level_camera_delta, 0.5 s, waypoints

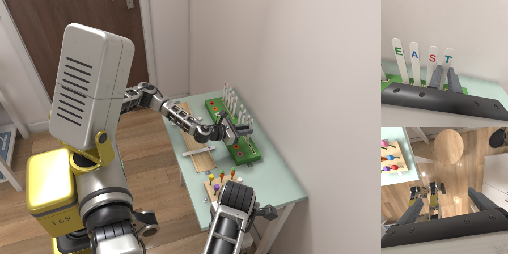R 92 685 268, 0 100 0, 37 0 -93, 110. L 249 840 797, 94 18 30, 30 1 -95, 17. Base. Camera 947, 1 72 69, 100 -1 0

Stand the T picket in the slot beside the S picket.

R500500501 L500503500499500500515 B500500500
